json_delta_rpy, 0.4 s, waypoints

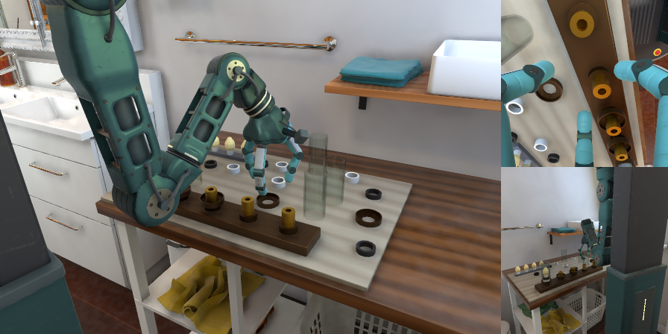R 377 -44 142, 0 -1 -100, -83 56 0, 69, tips 0 -43 152, 37 21 152, -37 21 152. Base. Camera -160 -531 528, 63 64 -44, 69 -72 -4

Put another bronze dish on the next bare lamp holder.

{"arm": {"position": {"x": -0.1, "y": -0.1, "z": 0.0}, "rotation": {"roll": 0.1, "pitch": 0.0, "yaw": 0.0}, "thumb": {"thumb_x": 0.0, "thumb_y": 0.5, "thumb_z": 0.0}, "index": {"index_x": -0.1, "index_y": 0.0, "index_z": 0.0}, "middle": {"middle_x": -0.2, "middle_y": 0.2, "middle_z": 0.0}}, "base": {"forward": 0.0, "left": 0.0, "turn_left": 8.2}}
